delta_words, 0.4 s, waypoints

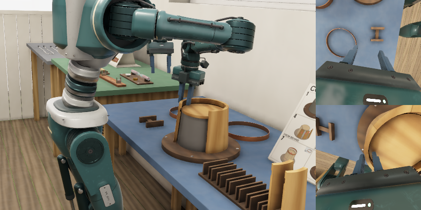R 115 364 1338, -8 100 4, 84 9 -53, 23. L 27 307 1617, 7 97 -24, -97 1 -25, 61. Base. Camera 1330, 1 28 96, 100 -4 0

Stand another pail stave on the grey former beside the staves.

R up 15
